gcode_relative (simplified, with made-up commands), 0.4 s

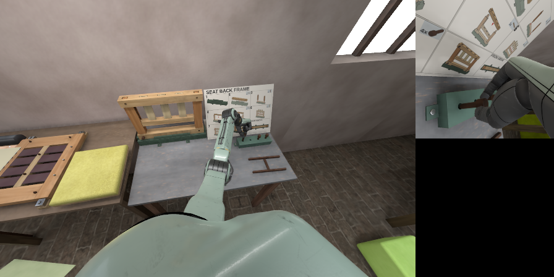R 419 -662 111, -40 -10 -91, 23 -97 0, 4, tips 19 40 148, 21 74 150, 8 52 80, -13 49 72. Base. Head -40 50. Camera 89 -50 833, 49 -41 -77, -64 -77 0

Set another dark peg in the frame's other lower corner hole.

G91 G1 X19.7 Y27.2 Z15.9 A-4.8 B-8.2 C-3.2 S0.0
M100 (middle) 0.0 1.1 -1.6
M100 (ring) -1.0 1.1 -2.4
